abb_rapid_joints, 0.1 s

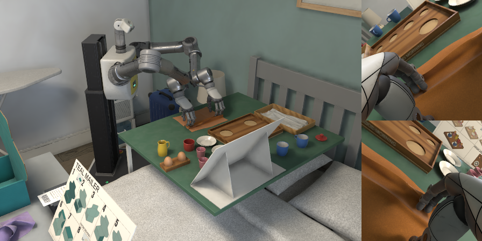R joints 114 73 -122 128 -113 76 -52, 492 -319 24, -1 2 -100, 65 -76 -2, 48, tips 13 19 134, 25 81 136, 6 87 135, -11 82 131. L joints 98 21 -94 91 67 -43 55, 639 -195 23, -1 1 -100, -65 76 2, 47, tips 13 -20 134, 25 -81 136, 6 -85 135, -12 -82 132. Torso joints 553. Base. Camera 607 -2114 978, -8 88 -47, 100 8 -1
T_ROB_R: MoveAbsJ [114.1,72.8,-122.0,127.7,-112.8,75.8,-51.9], vmax, fine, tool0;
T_ROB_R: g_MoveTo 48.4;
T_ROB_R: Set_thumb [13.4,19.3,134.1];
T_ROB_R: Set_index [25.0,80.8,135.6];
T_ROB_R: Set_middle [6.5,87.0,135.4];
T_ROB_R: Set_ring [-11.4,81.9,131.4];
T_ROB_L: MoveAbsJ [98.1,21.2,-94.2,91.3,67.5,-43.5,55.3], vmax, fine, tool0;
T_ROB_L: g_MoveTo 46.8;
T_ROB_L: Set_thumb [13.5,-19.7,134.1];
T_ROB_L: Set_index [24.9,-80.7,135.5];
T_ROB_L: Set_middle [6.4,-84.6,135.4];
T_ROB_L: Set_ring [-11.6,-81.9,131.7];
Set_torso [553.2];
Set_base [0.0,0.0,0.0];

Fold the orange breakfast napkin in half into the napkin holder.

T_ROB_R: MoveAbsJ [114.0,72.6,-122.1,127.5,-113.1,76.0,-51.9], vmax, fine, tool0;
T_ROB_R: g_MoveTo 32.1;
T_ROB_R: Set_thumb [14.4,28.2,134.0];
T_ROB_R: Set_index [24.9,73.6,135.6];
T_ROB_R: Set_middle [6.4,76.9,135.4];
T_ROB_R: Set_ring [-11.4,72.8,131.4];
T_ROB_L: MoveAbsJ [97.9,21.1,-94.0,90.8,67.3,-43.1,55.2], vmax, fine, tool0;
T_ROB_L: g_MoveTo 30.1;
T_ROB_L: Set_thumb [15.0,-28.1,134.1];
T_ROB_L: Set_index [24.9,-73.5,135.5];
T_ROB_L: Set_middle [6.4,-73.6,135.4];
T_ROB_L: Set_ring [-11.6,-73.5,131.7];
Set_base [-0.2,0.0,0.0];
